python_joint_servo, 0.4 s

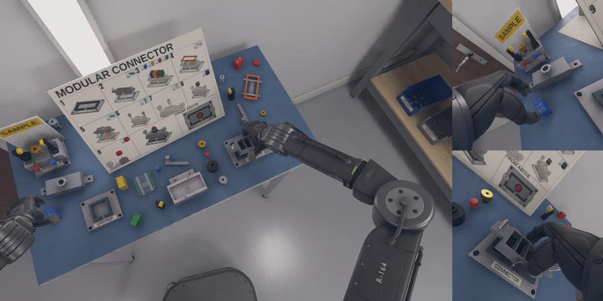R joints 97 48 -121 87 77 -35 38, 604 -249 891, -8 1 -100, 97 23 -8, 46, tips 13 10 105, 20 68 105, 5 68 105, -9 35 47, -18 35 43. L joints 103 72 -122 113 46 -58 82, 512 368 915, 0 0 -100, -92 -39 0, 41, tips 13 -12 104, 20 -66 105, 5 -66 105, -8 -34 56, -18 -33 50. Torso joints 725. Base. Camera 299 -64 1711, 33 -11 -94, -22 -97 4
right.servo_j([1.687, 0.837, -2.105, 1.525, 1.336, -0.615, 0.656])
right.gripper.move(0.046)
right.move_thumb(0.013, 0.010, 0.105)
right.move_index(0.020, 0.068, 0.105)
right.move_middle(0.005, 0.068, 0.105)
right.move_ring(-0.009, 0.035, 0.047)
right.move_little(-0.018, 0.035, 0.043)
left.servo_j([1.789, 1.264, -2.132, 1.970, 0.801, -1.013, 1.423])
left.gripper.move(0.041)
left.move_thumb(0.013, -0.012, 0.104)
left.move_index(0.020, -0.066, 0.105)
left.move_middle(0.005, -0.066, 0.105)
left.move_ring(-0.008, -0.034, 0.056)
left.move_little(-0.018, -0.033, 0.050)
torso.move(0.725)
base.move(0.000, 0.000, 0.000)

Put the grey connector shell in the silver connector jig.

right.servo_j([1.665, 0.857, -2.110, 1.586, 1.098, -0.588, 0.837])
right.gripper.move(0.031)
right.move_thumb(0.015, 0.034, 0.100)
right.move_index(0.019, 0.057, 0.104)
right.move_middle(0.005, 0.055, 0.102)
left.move_thumb(0.013, -0.013, 0.104)
left.move_index(0.020, -0.066, 0.106)
left.move_little(-0.018, -0.032, 0.050)
